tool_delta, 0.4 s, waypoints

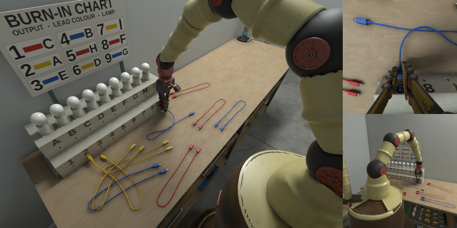R -20 644 717, -1 100 0, -65 0 -76, 12. Base. Camera 688, 2 70 72, 100 -2 0

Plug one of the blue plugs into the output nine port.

R487500496500497500489 B500500500
